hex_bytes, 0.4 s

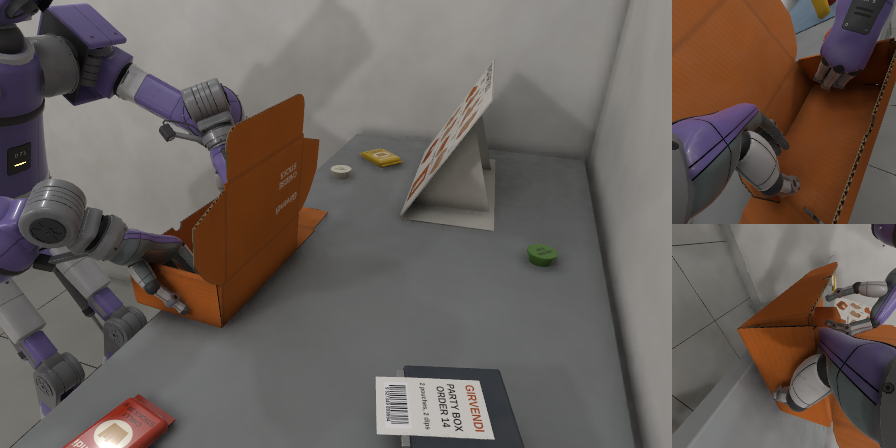R -225 462 608, 57 75 -33, 36 13 92, 4, tips 14 36 124, 20 55 123, 3 54 123, -12 53 120. L -169 419 791, 6 100 5, -56 -1 83, 39, tips 15 -19 125, 21 -73 125, 4 -73 125, -12 -74 122. Base. Camera 1336, 0 47 88, 100 0 0

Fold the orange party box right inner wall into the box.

7F77FF7F6800800800FFF8008008008008008008008008008008008007CD8527379896CAB229FD8007EC7FD7FF801800800808800800800800800800800
